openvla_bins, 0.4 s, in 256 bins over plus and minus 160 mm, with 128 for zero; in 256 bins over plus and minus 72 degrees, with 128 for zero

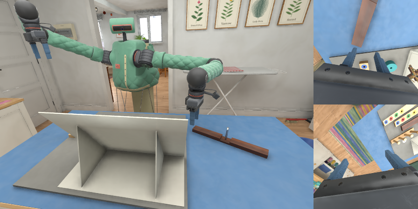R -615 -260 766, 5 91 41, 87 17 -46, 110. L 184 74 695, 5 91 41, -52 37 -77, 52. Base. Camera 449, -4 -91 -41

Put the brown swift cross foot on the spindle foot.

128 128 128 128 128 128 255 58 122 145 127 120 124 121 128 128 128
